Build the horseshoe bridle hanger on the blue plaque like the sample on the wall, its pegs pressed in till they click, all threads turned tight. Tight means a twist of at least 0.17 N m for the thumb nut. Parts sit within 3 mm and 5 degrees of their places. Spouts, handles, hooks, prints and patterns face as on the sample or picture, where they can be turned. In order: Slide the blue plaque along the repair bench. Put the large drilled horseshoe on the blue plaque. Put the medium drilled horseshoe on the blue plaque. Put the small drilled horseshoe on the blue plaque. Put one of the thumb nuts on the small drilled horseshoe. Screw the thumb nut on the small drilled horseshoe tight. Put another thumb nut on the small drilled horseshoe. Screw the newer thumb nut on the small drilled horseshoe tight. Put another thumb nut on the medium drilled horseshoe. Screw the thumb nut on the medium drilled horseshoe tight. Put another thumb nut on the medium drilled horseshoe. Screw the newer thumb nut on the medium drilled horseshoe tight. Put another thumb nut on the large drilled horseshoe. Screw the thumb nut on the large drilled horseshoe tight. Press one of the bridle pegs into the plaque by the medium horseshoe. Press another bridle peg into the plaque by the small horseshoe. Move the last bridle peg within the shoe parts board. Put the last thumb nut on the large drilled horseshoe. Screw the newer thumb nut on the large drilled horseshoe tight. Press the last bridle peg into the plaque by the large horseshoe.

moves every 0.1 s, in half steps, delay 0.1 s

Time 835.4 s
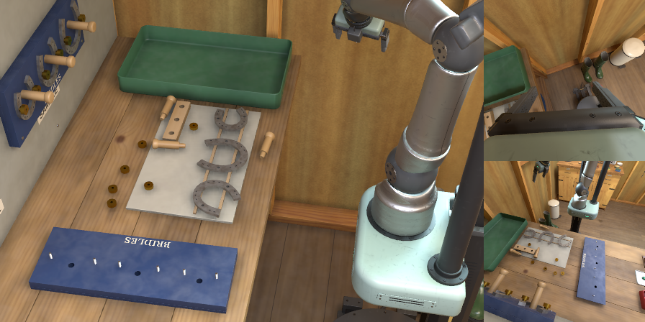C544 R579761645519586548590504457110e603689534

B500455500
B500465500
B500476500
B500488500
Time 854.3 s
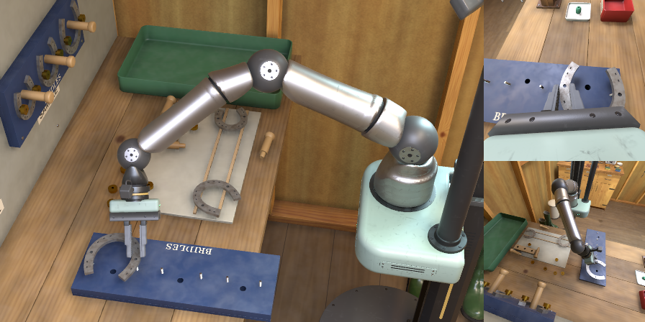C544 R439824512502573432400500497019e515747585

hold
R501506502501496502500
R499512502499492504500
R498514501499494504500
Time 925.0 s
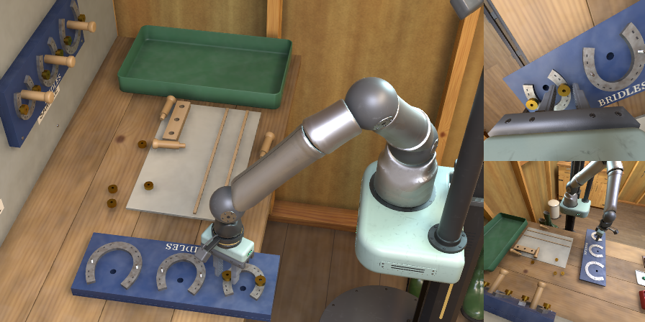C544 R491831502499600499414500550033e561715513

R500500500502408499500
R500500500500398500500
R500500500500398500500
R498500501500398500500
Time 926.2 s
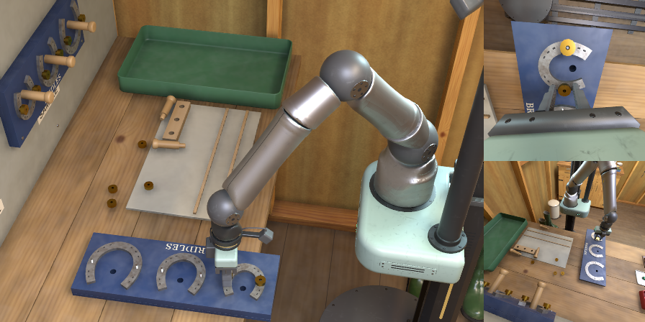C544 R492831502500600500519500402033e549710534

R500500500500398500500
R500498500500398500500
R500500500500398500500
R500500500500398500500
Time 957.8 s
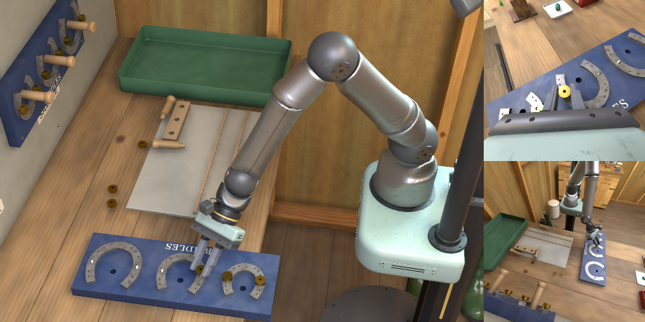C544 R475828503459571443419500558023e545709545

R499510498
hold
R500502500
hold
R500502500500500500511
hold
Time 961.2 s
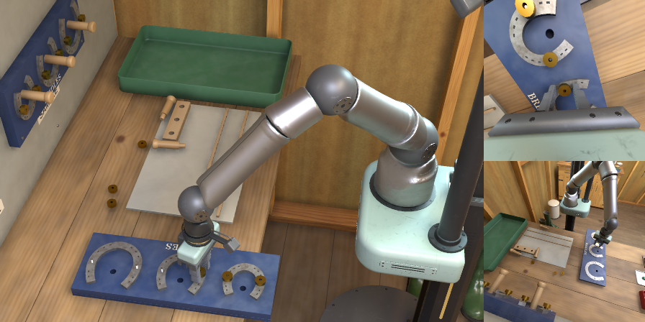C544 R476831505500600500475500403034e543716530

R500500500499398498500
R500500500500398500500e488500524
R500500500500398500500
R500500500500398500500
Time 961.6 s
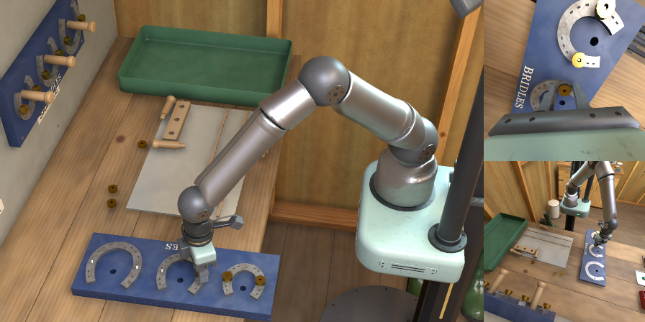C544 R476831504500600500551500414034e540716537

R498500501500396500500
R500500500500396500500
R500500500500398500500
R500500500500398500500
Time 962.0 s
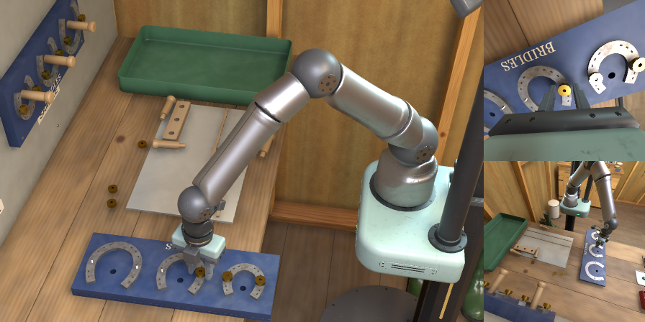C544 R476831505500600500599500487034e536717544

R502500499500398500500
R500500500500398500500
R500500500500398500500
R500500500500396500500
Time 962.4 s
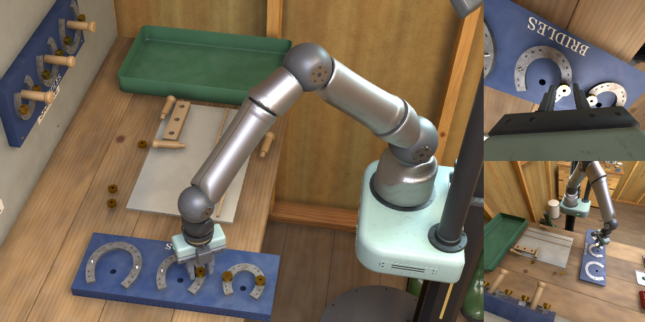C544 R476830504500600500585500553034e533718551

R500500500500396500500
R500502500500398500500
R500500500500398500500
R500500500500398500500
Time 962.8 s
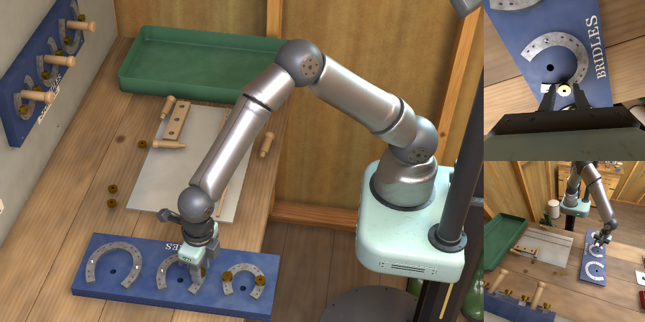C544 R476830505500600500520500598034e529721558

R500500500500398500500
R500500500500396500500
R500502500500404500500
R500500500500442500500
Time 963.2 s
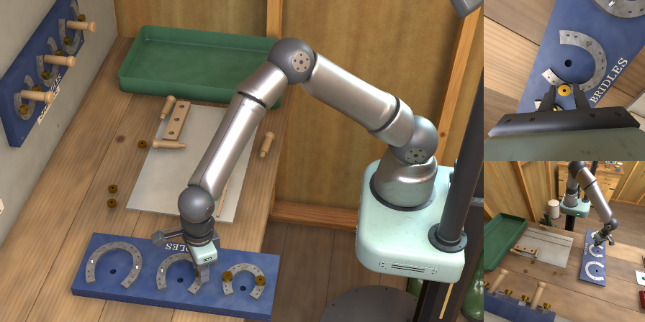C544 R476831505500600500446500584034e525725565

hold
R501500498500498500500
R500500500500500500467
R500500500
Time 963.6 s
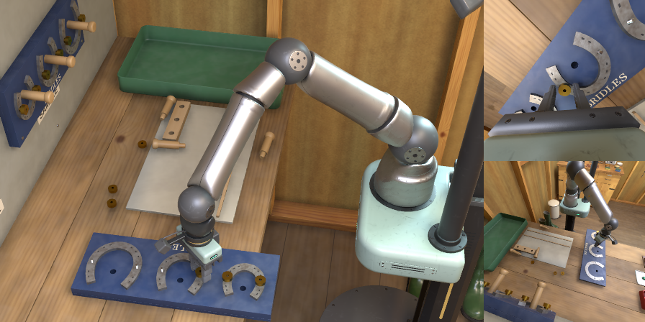C544 R476830505500600500439500579031e525725565

R500500500
hold
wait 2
R500500500500546500500e510488481
R500500500500594500500
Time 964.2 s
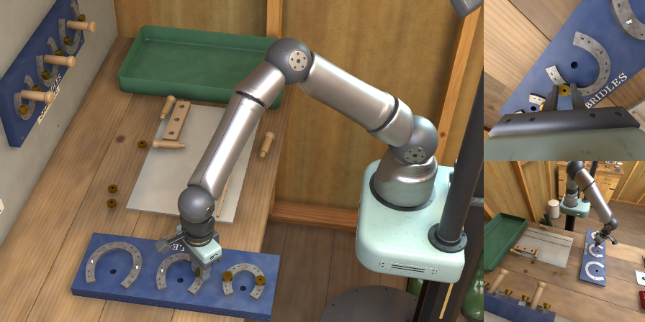C544 R476830505500600500451500587024e526724563

R500500500500608500500
R500500500500606500500
R500500500500608500500
R500500500500608500500
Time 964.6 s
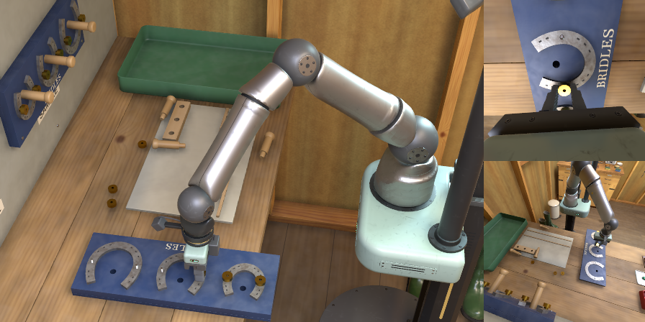C544 R476831505500600500532500595024e530720556

R500500500500608500500
R500500500500608500500
R500500500500608500500
R500500500500608500500
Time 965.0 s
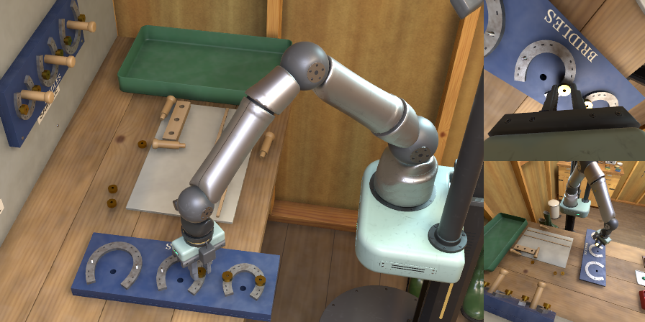C544 R476831504500600500592500539024e533718549

R500500500500608500500
R500500500500608500500
R500500500500608500500
R500500500500608500500
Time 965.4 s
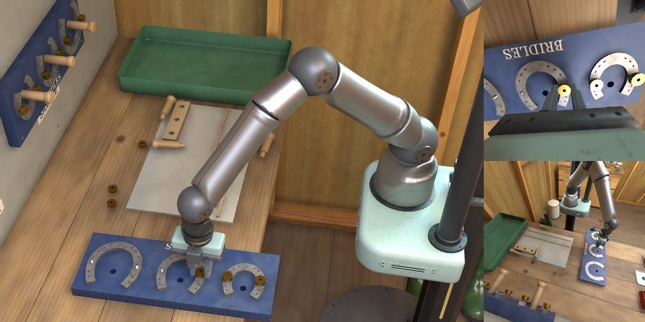C544 R476831504500600500591500458024e537716542

R500500500500608500500
R500500500500608500500
R500500500500606500500
R500500500500608500500
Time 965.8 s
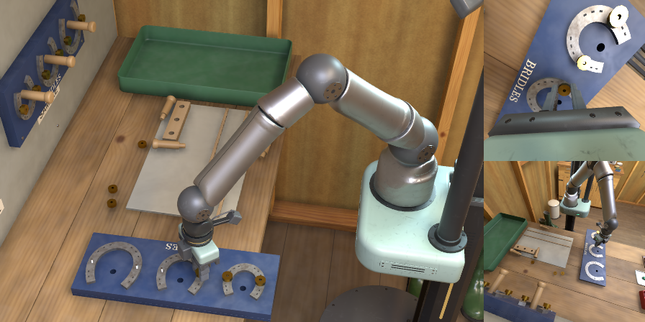C544 R476831504500600500520500402024e540716536

R500500500500608500500e519504460
R500500500500608500500
R500500500500608500500
R500500500500608500500
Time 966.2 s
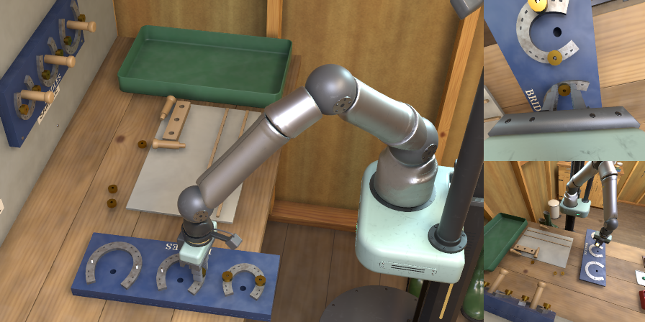C544 R476831505500600500449500414024e544717527

R500500500500608500500
R500500500500608500500
R500500500500608500500
R500500500500608500500
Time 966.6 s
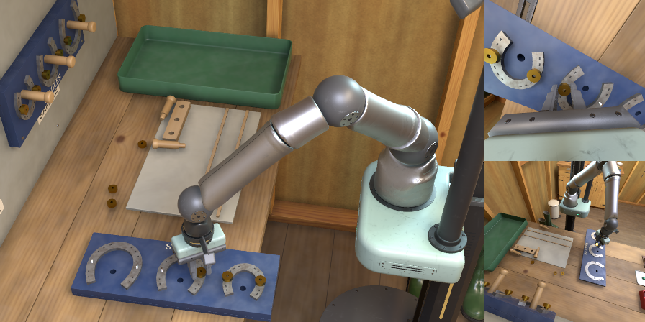C544 R476831505500600500400500491024e548719520

R500500500500608500500
R500500500500606500500
R500500500500606500500
R500500500500608500500
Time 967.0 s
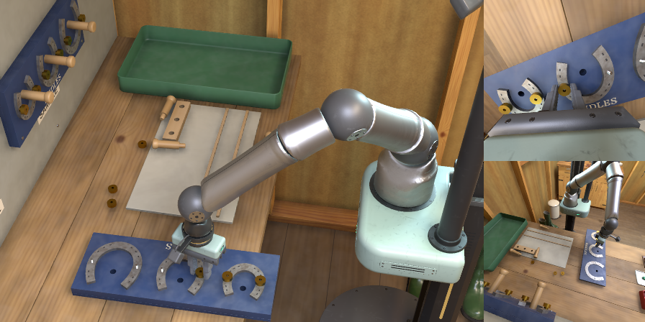C544 R476831504500600500420500559024e551722513

R500500500500610500500
R500500500500602500500
R500500500500562500500
hold
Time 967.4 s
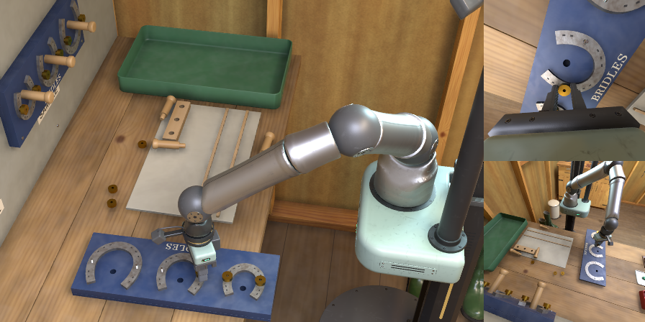C544 R476831504499600500476500597024e554725507

hold
hold
R500500500500500500510
hold
hold
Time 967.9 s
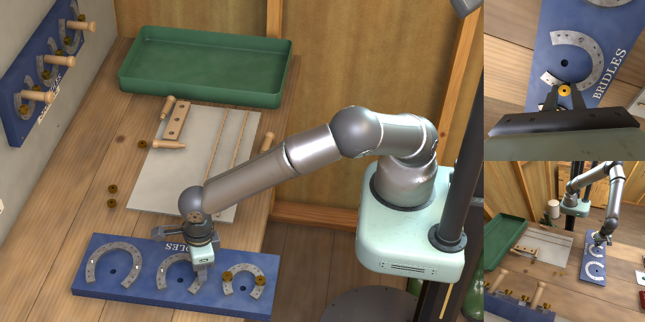C544 R476831504499600500477500597034e554725507

hold
R500500500500474500500
R500500500500430500500e491492515
R499500502500402500500
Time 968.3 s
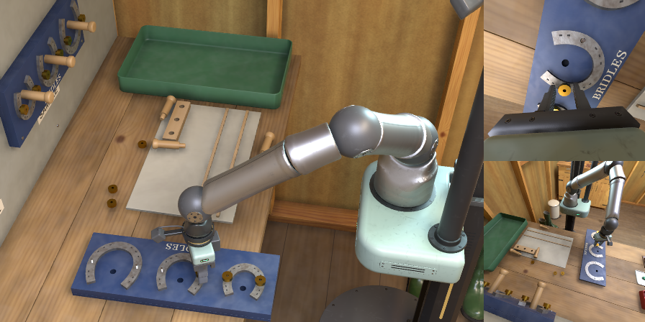C544 R476831504500600500462500592034e553724509

R500500500502392499500
R500500500500392500500
R500500500500392500500
R500500500500392500500
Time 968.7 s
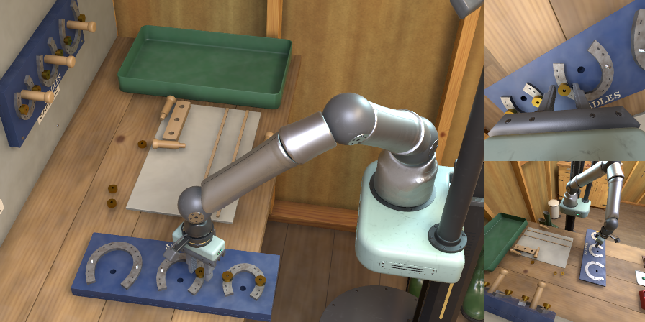C544 R476831505500600500406500535034e550720516

R500500500500392500500
R500500500500392500500
R500500500499392498500
R500500500499392498500
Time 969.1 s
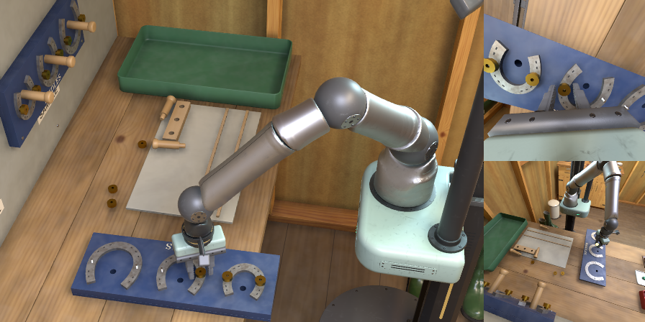C544 R476831504500600500412500453034e546718524

R500500500500394500500
R500500500500394500500
R500500500500392500500
R500500500500392500500
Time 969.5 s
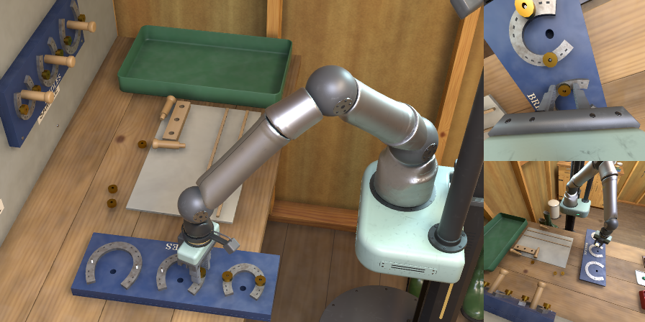C544 R476831505500600500485500401034e542716531

R502500499500392500500
R500500500500392500500
R500500500500392500500
R500500500500392500500
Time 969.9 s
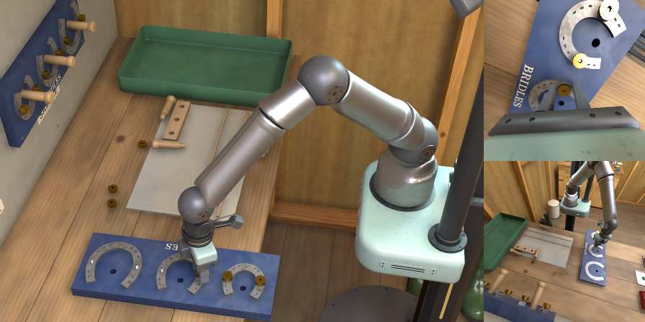C544 R476831504500600500555500417034e539716539

R500500500500392500500e486502526
R500500500500392500500
R500500500500392500500
R501500502500392500500
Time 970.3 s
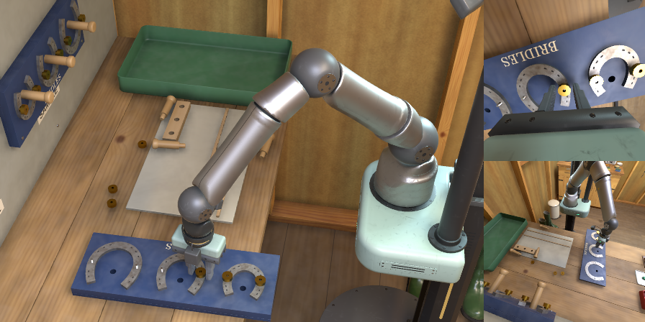C544 R476831504500600500600500496034e535717545

R500500500500392500500
R500500500500392500500
R500500500500392500500
R500500500500394500500
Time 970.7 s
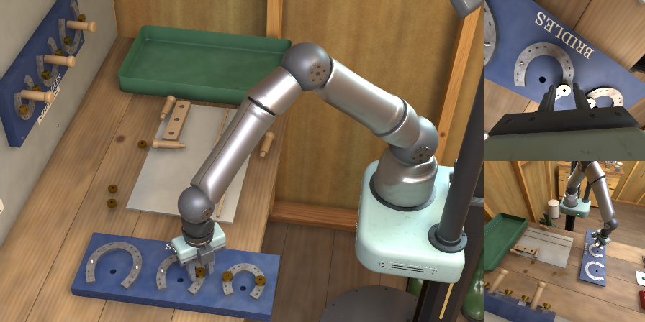C544 R476831505500600500577500564034e532719553

R500502500500394500500
R500500500500392500500
R500500500500392500500
R500500500500392500500
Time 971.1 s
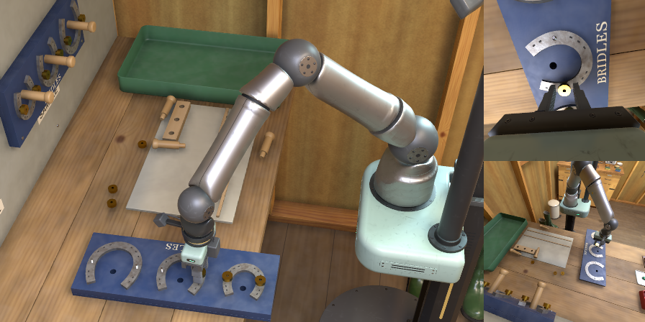C544 R476831504500600500504500600034e528722560

R500500500500392500500
R500500500500418500500
R500502500500462500500
hold
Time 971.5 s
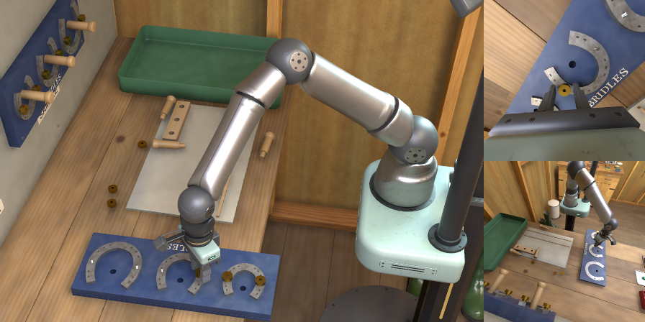C544 R476831505500600500440500580034e525726565

hold
R500500500500500500466
hold
hold
